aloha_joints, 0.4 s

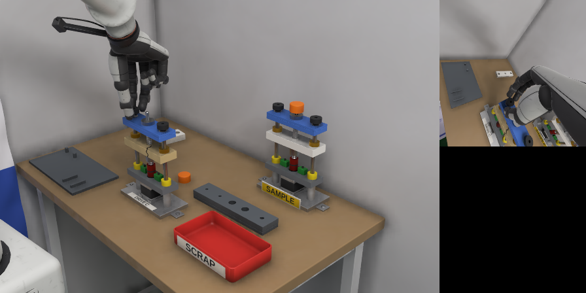R joints -9 -1 125 24 29 -53, 554 151 220, -1 1 -100, 86 50 0, 28, tips 21 42 177, 34 91 178, 8 91 178, -14 56 93, -30 55 84. Torso joints 531. Base. Camera -166 -754 651, 67 61 -42, 66 -75 -1
[-0.161, -0.021, 2.176, 0.420, 0.507, -0.926, 0.20, 0.021, 0.042, 0.177, 0.034, 0.091, 0.178, 0.008, 0.091, 0.178, -0.014, 0.056, 0.093, -0.030, 0.055, 0.084, 0.531, 0.000, 0.000, 0.000]

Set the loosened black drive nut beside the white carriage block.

[-0.256, -0.062, 2.218, -0.090, 0.394, -0.114, 0.20, 0.021, 0.042, 0.177, 0.034, 0.091, 0.178, 0.008, 0.091, 0.178, -0.014, 0.057, 0.094, -0.030, 0.055, 0.084, 0.531, 0.000, 0.000, 0.000]
